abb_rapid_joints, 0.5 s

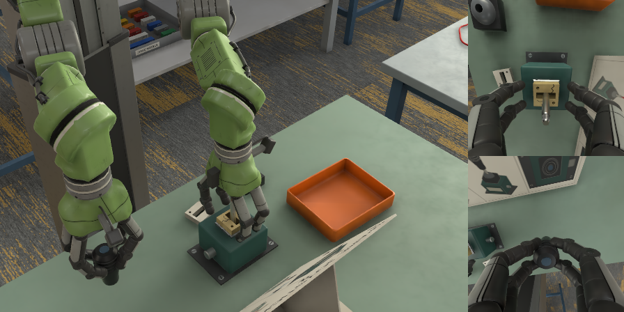R joints 33 -29 82 58 125 142 -155, 393 -404 161, 0 0 -100, -40 -91 0, 12, tips 19 -14 145, 18 15 145, -18 14 145, -18 -13 145. L joints -44 25 25 49 138 123 -13, 460 -173 89, 0 0 -100, 97 -26 0, 66, tips 18 41 146, 18 -41 146, -18 -41 146, -18 41 146. Torso joints 828. Base. Camera 854 -740 827, -43 62 -65, 82 57 0
T_ROB_R: MoveAbsJ [33.5,-29.3,81.8,57.5,125.0,141.5,-154.7], vmax, fine, tool0;
T_ROB_R: g_MoveTo 12.2;
T_ROB_R: Set_thumb [18.5,-13.6,144.9];
T_ROB_R: Set_index [18.4,14.6,145.2];
T_ROB_R: Set_middle [-18.4,13.8,144.7];
T_ROB_R: Set_ring [-18.4,-12.6,145.1];
T_ROB_L: MoveAbsJ [-44.3,25.1,24.6,49.2,137.5,122.7,-13.2], vmax, fine, tool0;
T_ROB_L: g_MoveTo 66.4;
T_ROB_L: Set_thumb [18.5,41.2,146.2];
T_ROB_L: Set_index [18.4,-41.2,146.3];
T_ROB_L: Set_middle [-18.4,-41.0,146.3];
T_ROB_L: Set_ring [-18.4,41.1,146.1];
Set_torso [827.7];
Set_base [0.0,0.0,0.0];

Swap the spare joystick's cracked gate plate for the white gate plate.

T_ROB_R: MoveAbsJ [33.5,-29.2,81.8,57.4,125.0,141.6,-154.7], vmax, fine, tool0;
T_ROB_R: g_MoveTo 0.0;
T_ROB_R: Set_thumb [16.2,6.6,134.8];
T_ROB_R: Set_index [23.4,-15.4,129.2];
T_ROB_R: Set_middle [-13.4,-14.2,129.7];
T_ROB_R: Set_ring [-13.9,15.4,130.1];
T_ROB_L: MoveAbsJ [-44.2,24.5,24.4,49.8,138.0,122.0,-12.9], vmax, fine, tool0;
T_ROB_L: g_MoveTo 67.1;
T_ROB_L: Set_thumb [18.4,41.0,146.2];
T_ROB_L: Set_index [18.4,-41.9,146.3];
T_ROB_L: Set_middle [-18.4,-41.7,146.3];
Set_base [0.2,-0.1,0.0];
